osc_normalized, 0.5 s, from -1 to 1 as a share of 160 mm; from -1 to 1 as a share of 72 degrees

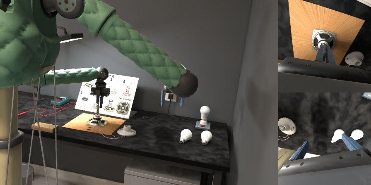R 672 -611 200, 0 0 -100, 47 -88 0, 110. L 705 -149 112, -2 0 -100, -1 -100 0, 10. Base. Camera -1024 -777 659, 95 21 -23, 23 -97 8

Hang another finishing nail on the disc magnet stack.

[0.003, -0.004, -0.005, 0.000, 0.000, 0.000, -1.00, 0.098, 0.215, 0.083, -0.001, -0.005, -0.070, 0.80, -0.001, 0.001, 0.001]
